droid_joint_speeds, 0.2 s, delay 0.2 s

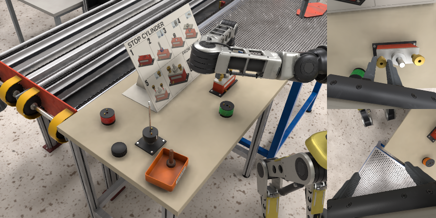R joints 120 19 -93 90 -61 97 -107, 402 -32 1092, 0 0 -100, 0 100 0, 110. L joints -33 99 26 123 92 -80 -117, 333 358 892, 0 0 -100, 43 -90 0, 24. Torso joints 360. Base. Camera -681 773 1699, 72 -12 -68, -17 -99 0

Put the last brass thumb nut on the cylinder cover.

[0.00, 0.00, 0.00, 0.00, 0.00, 0.00, 0.00, 0.00, 0.04, 0.01, -0.05, 0.00, 0.01, 0.02, -1.39, 1.00, 0.000, 0.000, 0.000, 0.00]
